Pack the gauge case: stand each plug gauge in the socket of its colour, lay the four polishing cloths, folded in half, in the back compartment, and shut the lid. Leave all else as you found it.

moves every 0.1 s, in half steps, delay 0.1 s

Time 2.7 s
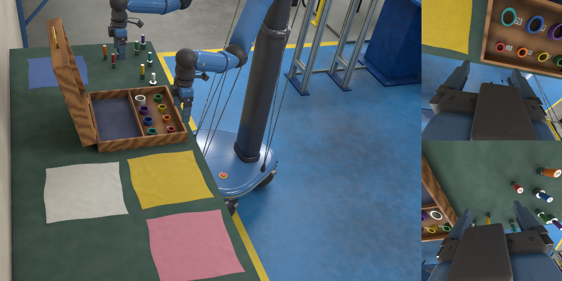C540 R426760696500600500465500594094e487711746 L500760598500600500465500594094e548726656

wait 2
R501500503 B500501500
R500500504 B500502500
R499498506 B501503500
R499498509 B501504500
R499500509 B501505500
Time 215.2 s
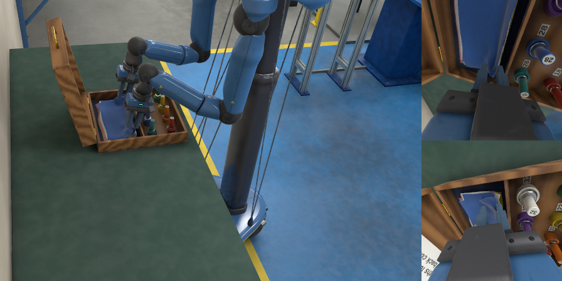C540 R439775637477597493592524531022e513742688 L454775591477597492592524531022e543742584

R502468501498500504508 L500466500498500504508
R502466501498500504500 L502464501498500504500
R502464501498500504518 L501466503498500504518
R500466500 L501468503498500504500
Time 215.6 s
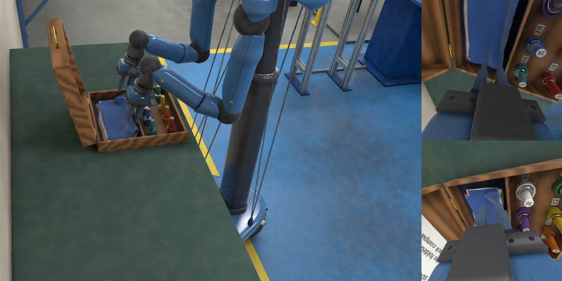C540 R439767637475596492591527530033e512742687 L454767591475596491591527531029e542742585

R503470499499500502510 L501470503498500504514
R503474499498500504500 L501474503
R503480499 L501480503499500502500
R503488499 L502488501
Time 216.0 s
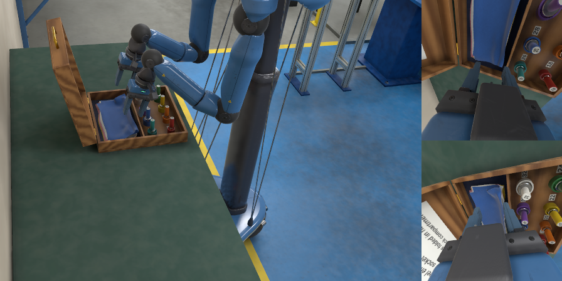C540 R439761637473596491591529530050e511742686 L455761592473596491591529531050e540742585

hold
hold
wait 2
R497500501
B499500500
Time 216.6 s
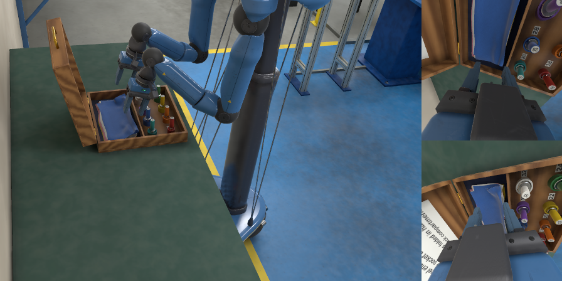C540 R440760637473596491591529530050e511742686 L455760592472596490591529531050e540742585

R495500502 B498501500
R495500502 B497502500
R493498501 B496503500
R491498501 B496503500
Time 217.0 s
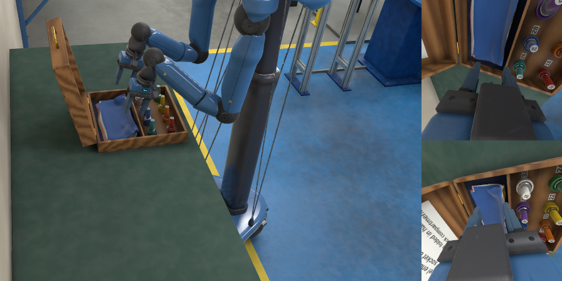C540 R439760637473596491591529530050e511742685 L456760592472596490591529531050e541742585

R490500503 B496504500
R488500504 B495504500
R485500505 B494504500
R485498505 B494505500
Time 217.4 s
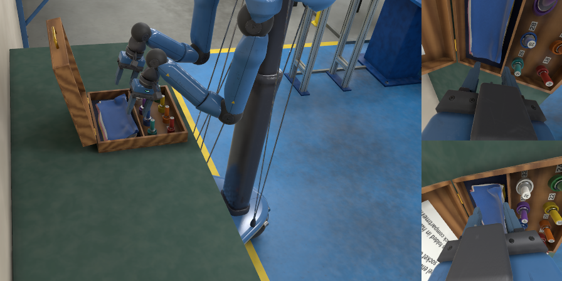C540 R439760637473596491591529530050e512742684 L458760591472596490591529531050e543742584

R485498505 B493506500
R485500505 B492506500
R483500506 B492506500
R480498507 B492506500
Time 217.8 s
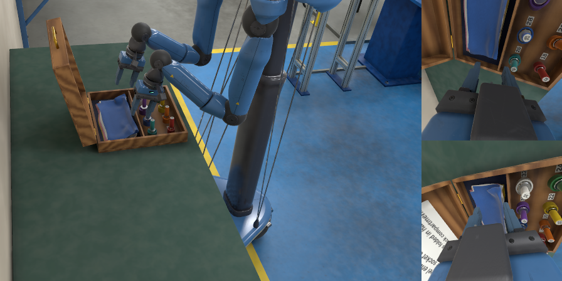C540 R440760637473596491591529530050e514742681 L462760590472596490591529531050e547742583

R478498506 B491507500
R476500505 L499500502 B491508500
R476500505 B490508499
R476498505 B490508499
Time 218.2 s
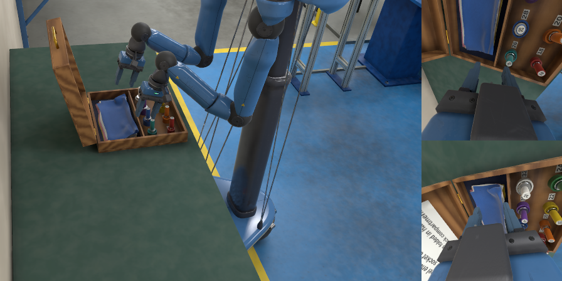C540 R439760637473596491591529530050e516742678 L467760588472596490591529531050e552742582

R475500507 B489508500
R475500509 B489509500
R473498508 B488509500
R473498508 B488509500
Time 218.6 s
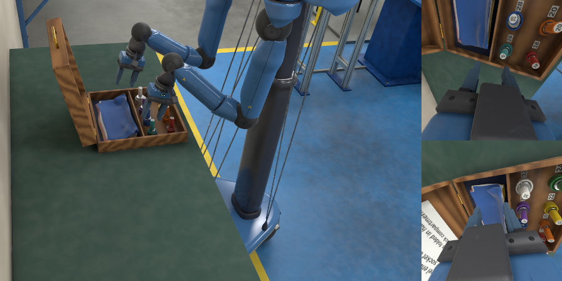C540 R440760637473596491591529530050e518742675 L473760587472596490591529530050e558742580

R471500508 B488509500
R471500508 B488510500
R470500510 B488510500
R468498509 B487510500
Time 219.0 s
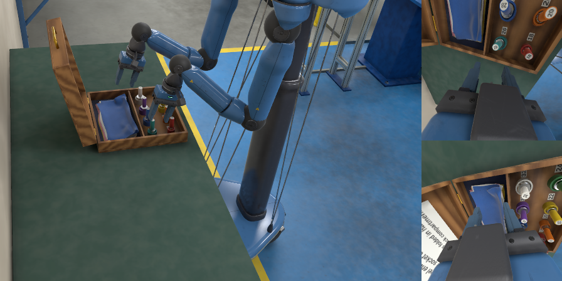C540 R440760637473596491591529530050e520741672 L480760585472596490591529530050e564742578

R468498509 B487510500
R470498510 B487510500
R470500510 B487511500
R468500509 B487511500
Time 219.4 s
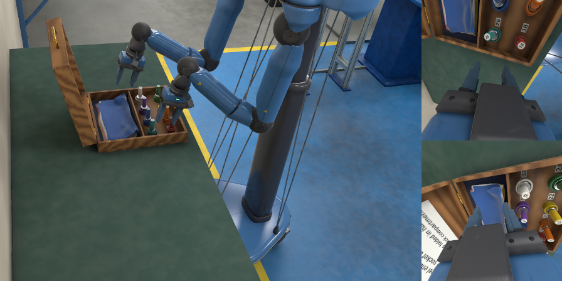C540 R440760637473596491591529530050e522740668 L487760583472596490591529530050e571742576

R468498509 B487511500
R468498509 B486510500
R468500509 B486510499
R468500511 B487510499
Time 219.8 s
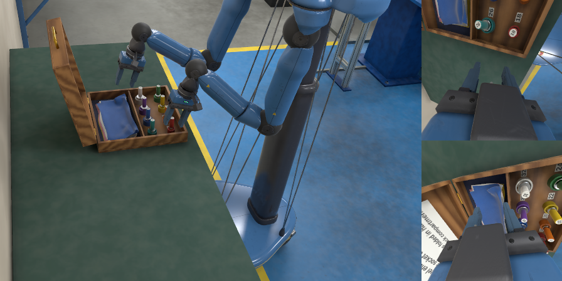C540 R440760637473596491591529530050e524739665 L494760580472596490591529530050e578742573

R468498511 B487511500
R468500509 B487511500
R469500507 B487510500
R471498508 B487510500
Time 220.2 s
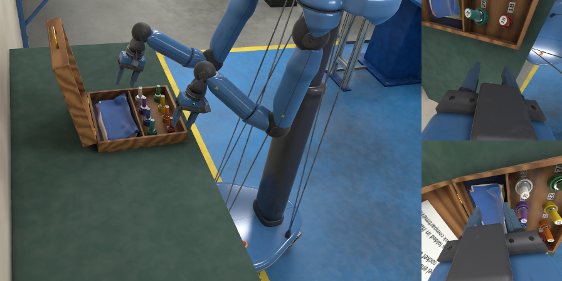C540 R440760637473596491591529530050e526738662 L501760578472596490591529530050e585742571

R470498510 B487510500
R470500510 B487510500
R470500510 B488509500
R471500508 B488509500
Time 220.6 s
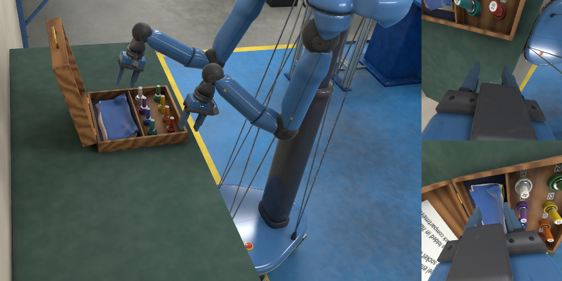C540 R440760637473596491591529530050e527736660 L508760576472596490591529530050e592742569

R471498508 B488509500
R473498509 B489509500
R475498507 B489509500
R475500507 B490509500
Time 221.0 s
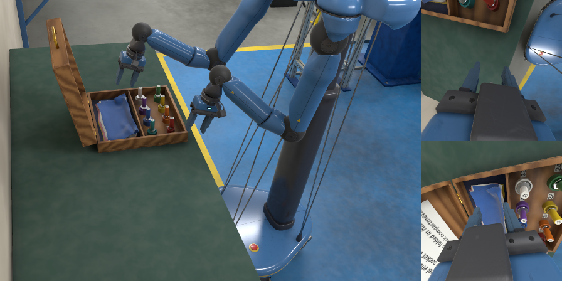C540 R440760637473596491591529530050e529733658 L514760574472596490591529530050e599742567

R475500507 B490508500
R478500506 B490507500
R478500506 B490507500
R480498507 B491507499
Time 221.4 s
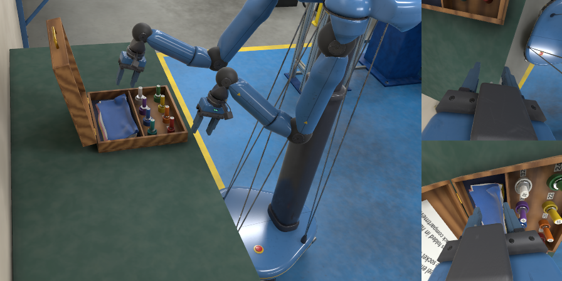C540 R440760637473596491591529530050e530731657 L520760572472596490591529530050e604742565

R483498506 B492507499
R481498505 B493506500
R481500505 B493506501
R483500504 B493505500
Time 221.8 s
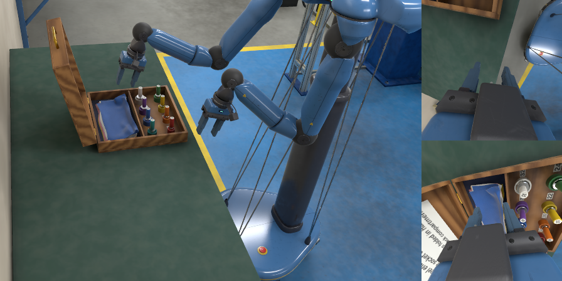C540 R440760637472596491591529530050e531729655 L524760571472596490591529530050e609742564

R488500504 B494505500
R490498504 B495504500
R490500504 B495504500
R488500504 B496503500
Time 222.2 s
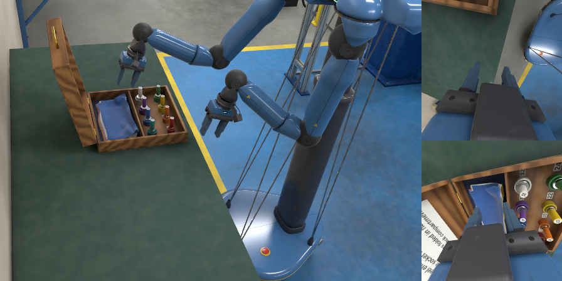C540 R441760637473596491591529530050e532728654 L527760570472596490591529530050e612742563

R490500503 B497503500
R493500501 B497502500
R495500502 B497502500
R497498503
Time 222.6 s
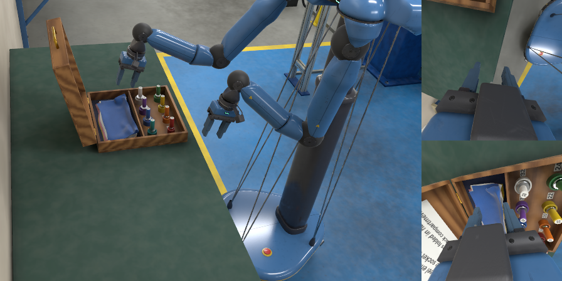C540 R441760637473596491591529530050e532727654 L529760570472596490591529530050e614742562

hold
hold
hold
R495484491499500504500
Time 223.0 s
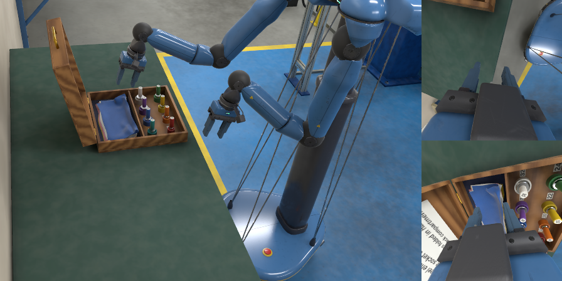C540 R441760637472596491591529530050e532727654 L529760569472596490591529530050e614742562

R490464483497500507497
R487452478497500507500
R484450474496500509500
R481444473497500512500
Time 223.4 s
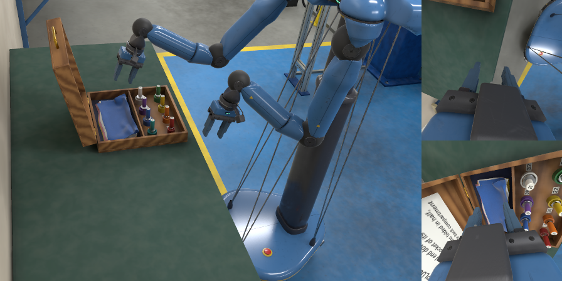C540 R438752633468594489589534529047e531726653 L529760569472596490591529530050e614742562

R480440470497500512500
R478434468495500513500
R478430468495500513496
R477428465495500513500
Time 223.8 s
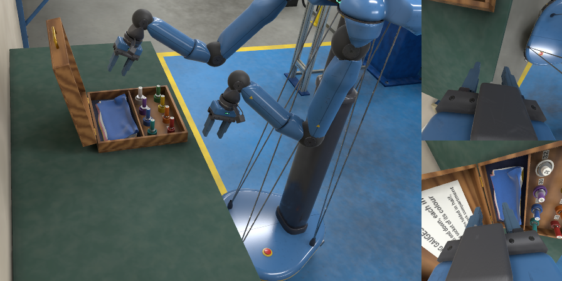C540 R433739627459590487586543528043e528723650 L529760569472596490591529530050e614742562

R476424464494500515500
R474422464494500515500
R471422465496500516496
R468420466495500517500
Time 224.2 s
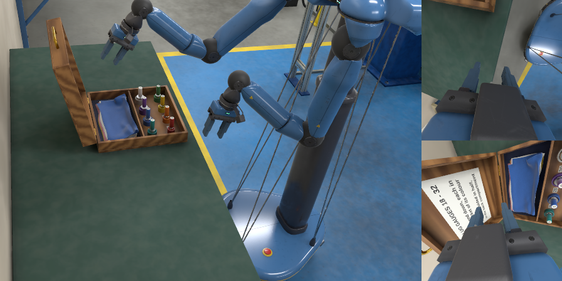C540 R427722619449584483580554526039e522717646 L529760569472596490591529530050e614742562

R468418466493500517500
R468418468494500515500
R465420469494500515496
R465422469496500516500
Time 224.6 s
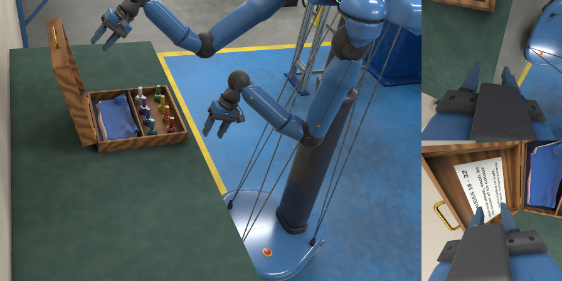C540 R420704611439577480573564524035e516710642 L529760569472596490591529530050e614742562

R467424470496500516500
R467428470494500515500
R464432471494500515497
R460442471495498513500
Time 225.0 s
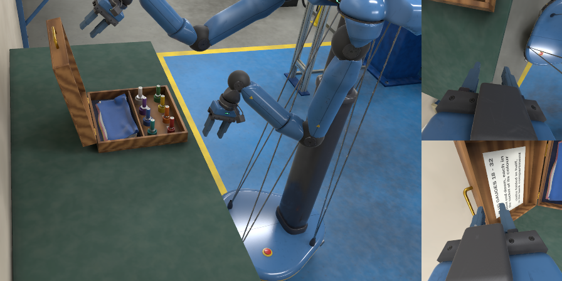C540 R412687605431569478565573521032e510701638 L529760569472596490591529530050e614742562

R455458471495498513500
R452484474497500512500
R452508479497500512500
R457520485496500509500
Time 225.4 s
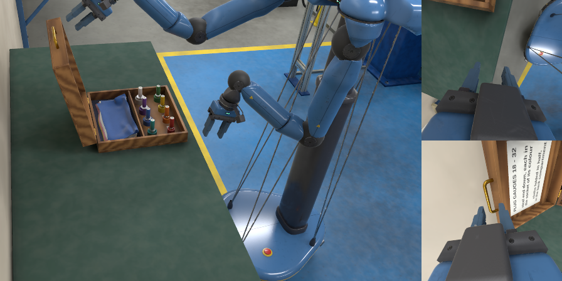C540 R402681599425562475559579520032e506692635 L529760569472596490591529530050e614742562

R465522490497500507497
R483514495498500506497
R496504499
R502500501500500500497
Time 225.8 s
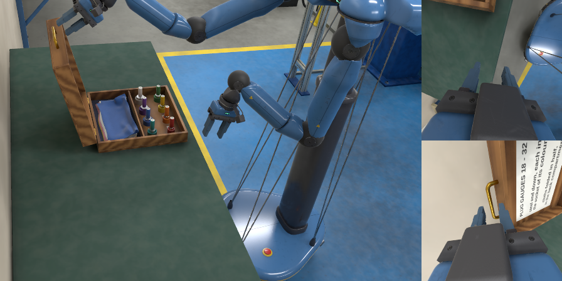C540 R396684597422558474555582518031e506691635 L529760569472596490591529530050e614742562

hold
hold
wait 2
R489506496500500500494
R479512494
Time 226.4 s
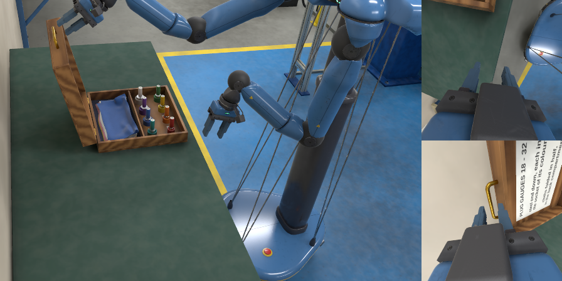C540 R396684597423558474555582518029e506692635 L529760569472596490591529530050e614742562

R471516491
R468520489
R470520488
R478516491
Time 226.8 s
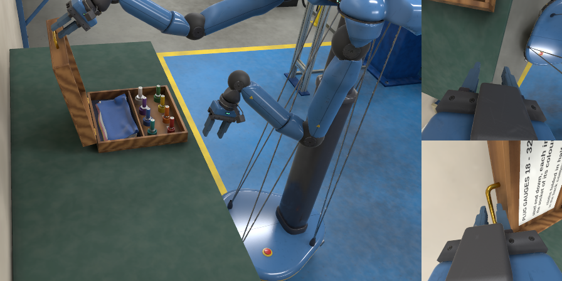C540 R390688595423558474555582518023e504687634 L529760569472596490591529530050e614742562

R483512493
R489508496
R494504498
R498504499500500500477
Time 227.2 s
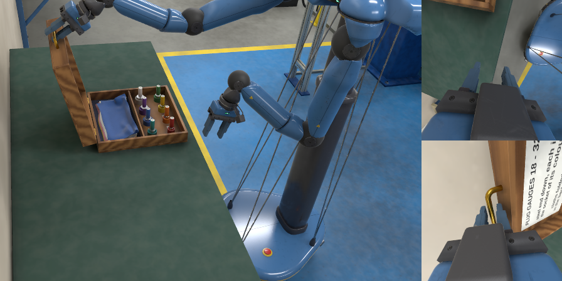C540 R385691593422558474555582518023e502683633 L529760569472596490591529530050e614742562

hold
hold
hold
hold
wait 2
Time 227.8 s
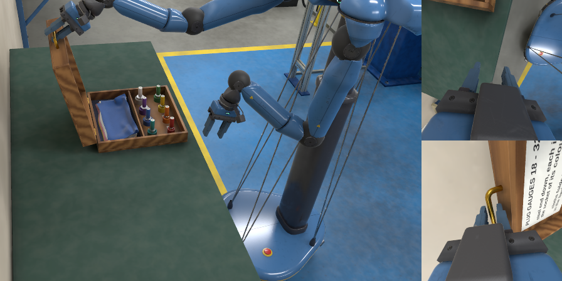C540 R385691593422558474555582518023e502683633 L529760570472596490591529530050e614742562

hold
hold
hold
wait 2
R513496505
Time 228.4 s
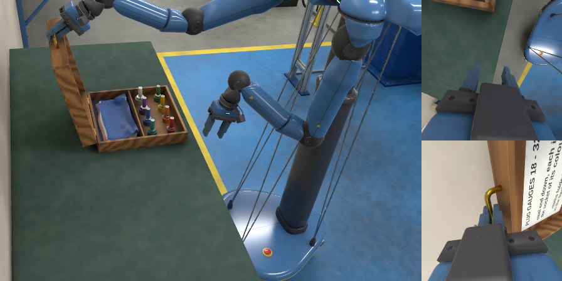C540 R385692593422558474555582518010e502683633 L529760569472596490591529530050e614742562

R526492510
R538490513
R543490515501500498500
R547490517501500496500
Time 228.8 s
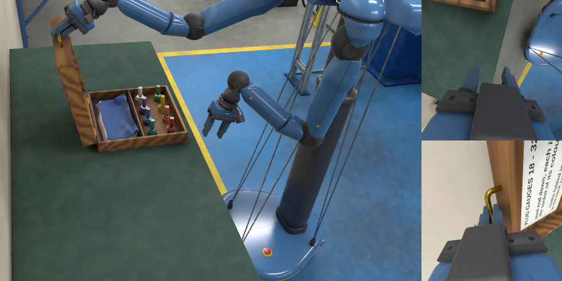C540 R390690595422557474554582518010e505689634 L529760569472596490591529530050e614742562

R551492518
R553494519501500496500
R557494519
R559498519501500496500
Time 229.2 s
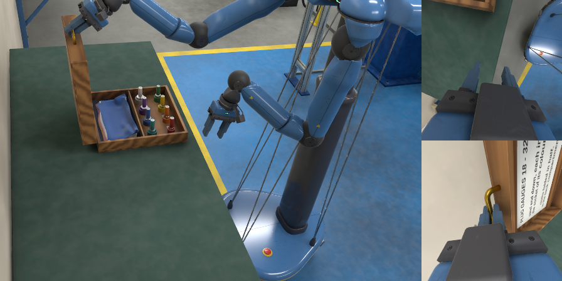C540 R401688599423559474556581518010e509698636 L529760569472596490591529530050e614742562

R561500520501500496500
R565502522501500496500
R565504522501500496500
R565508520502500494500
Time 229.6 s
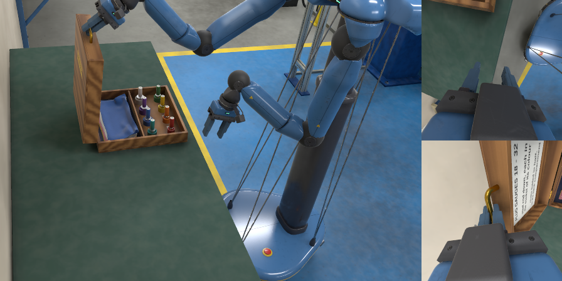C540 R415688603424560475557580519010e515707638 L529760570472596490591529530050e614742562

R565510520
R565514520501500496500
R565516520501500496500
R564518519502500494500
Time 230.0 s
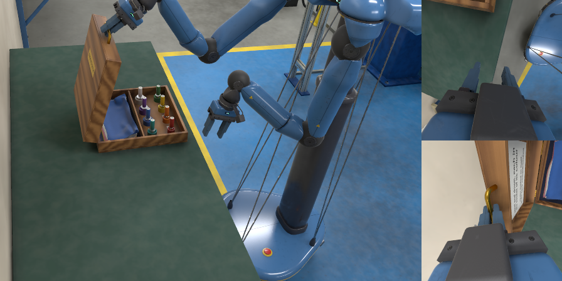C540 R429690608425562476559579519010e522715640 L529760570472596490591529530050e614742562

R562520516
R561524516500500496500
R559524515
R555526513500500496500
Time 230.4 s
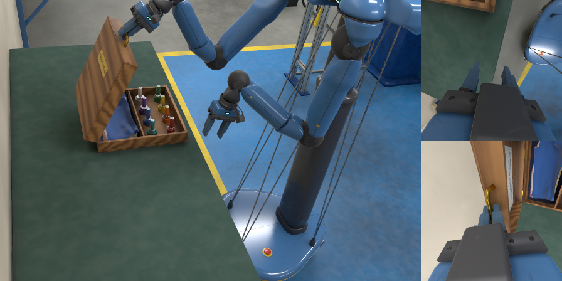C540 R443695613427564476560577520010e530723642 L529760570472596490591529530050e614742562

R553526513
R549526511500500496500
R544526509500498496500
R540526507500498496500
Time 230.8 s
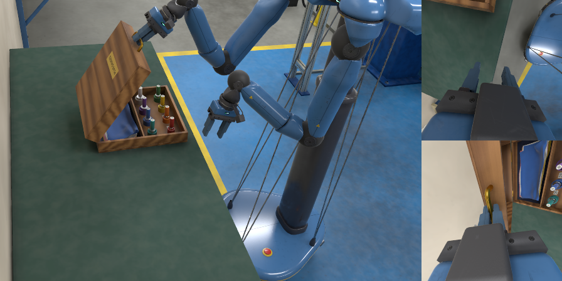C540 R455701617428565477562576521010e539729645 L529760570472596490591529530050e614742562

R536524506500500496500
R533522504500500496500
R527520502
R516510498499500497500
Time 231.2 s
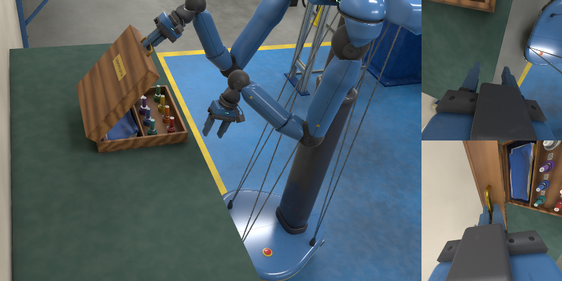C540 R463706620429567477564574521010e546733648 L529760570472596490591529530050e614742562

hold
hold
R511508500
R520518508499500497500
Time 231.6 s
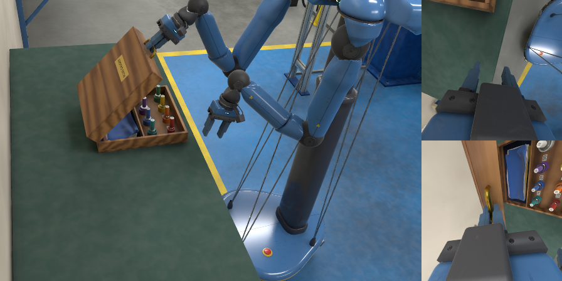C540 R465708621430568478564573522010e548734649 L529760570472596490591529530050e614742562

R528526511
R532532513500500496500
R536538512
R538540513500500496500
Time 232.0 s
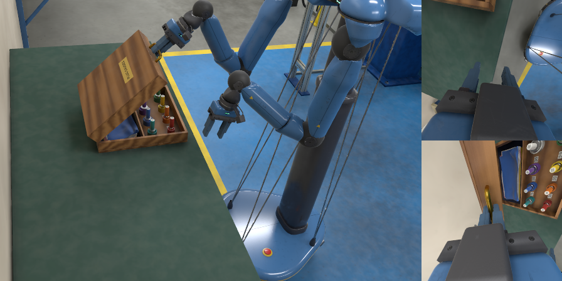C540 R471714623431569477565572522010e556738652 L529760569472596490591529530050e614742562

R538546513500500494500
R539548516501502492500
R537552515500502494500
R535552514500502494500
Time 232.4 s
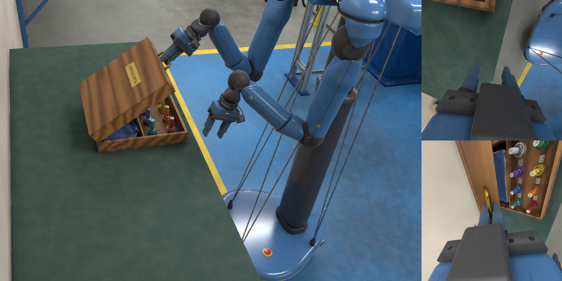C540 R480724626434572478568570523010e569741656 L529760569472596490591529530050e614742562

R533554513500500494500
R532556513500500494500
R530558512500502494500
R528558511500502494500
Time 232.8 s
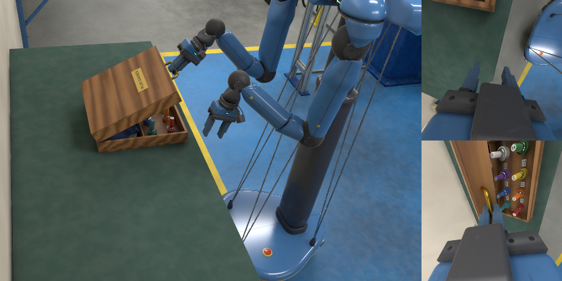C540 R487736628436574479570567525010e583742661 L529760569472596490591529530050e614742562

R526560510500502494500
R524560510500502494500
R520558508499502493500
R519554507499502493500
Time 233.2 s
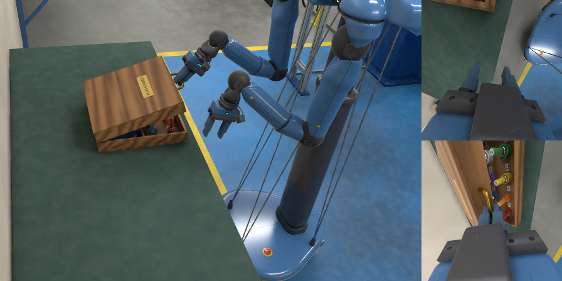C540 R493749630439577481573564525010e595742666 L529760569472596490591529530050e614742562

R515552506499502493500
R513548505499502493500
R511544504
R509542504498502495500
